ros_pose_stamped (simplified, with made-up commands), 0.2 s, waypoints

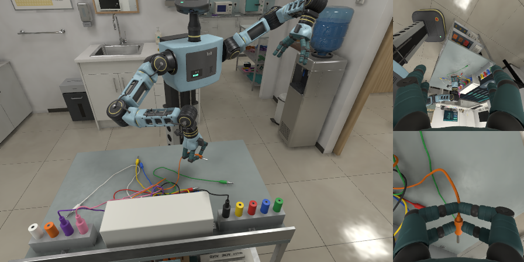R 409 -259 91, 3 15 -99, -31 94 14, 0, tips 19 -4 107, 19 5 107, -19 11 107, -19 -11 107. L 452 227 446, -1 -41 -91, 100 -3 0, 112, tips 19 66 131, 19 -66 131, -19 -66 131, -19 66 131. Base. Camera 991 -684 734, -66 49 -57, 60 80 -1
right_pose: {position: {x: 0.4094, y: -0.2588, z: 0.0913}, orientation: {x: -0.154, y: 0.985, z: 0.073, w: 0.024}}
right_gripper: {position: 0.0000}
right_thumb: {thumb_x: 0.0186, thumb_y: -0.0044, thumb_z: 0.1067}
right_index: {index_x: 0.0186, index_y: 0.0049, index_z: 0.1066}
right_middle: {middle_x: -0.0186, middle_y: 0.0109, middle_z: 0.1067}
right_ring: {ring_x: -0.0186, ring_y: -0.0109, ring_z: 0.1066}
left_pose: {position: {x: 0.4521, y: 0.2272, z: 0.4457}, orientation: {x: 0.702, y: 0.682, z: -0.149, w: 0.144}}
left_gripper: {position: 0.1117}
left_thumb: {thumb_x: 0.0186, thumb_y: 0.0661, thumb_z: 0.1310}
left_index: {index_x: 0.0186, index_y: -0.0661, index_z: 0.1310}
left_middle: {middle_x: -0.0186, middle_y: -0.0661, middle_z: 0.1310}
left_ring: {ring_x: -0.0186, ring_y: 0.0661, ring_z: 0.1310}
base: {forward: 0.0000, left: 0.0000, turn_left: 0.000}

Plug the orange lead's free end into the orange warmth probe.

right_pose: {position: {x: 0.4165, y: -0.2996, z: 0.1049}, orientation: {x: 0.043, y: 0.994, z: 0.097, w: 0.027}}
right_thumb: {thumb_x: 0.0186, thumb_y: 0.0096, thumb_z: 0.0926}
right_index: {index_x: 0.0186, index_y: -0.0157, index_z: 0.0830}
right_middle: {middle_x: -0.0186, middle_y: -0.0113, middle_z: 0.0836}
right_ring: {ring_x: -0.0186, ring_y: 0.0112, ring_z: 0.0836}
left_pose: {position: {x: 0.4520, y: 0.2271, z: 0.4458}, orientation: {x: 0.702, y: 0.682, z: -0.149, w: 0.144}}
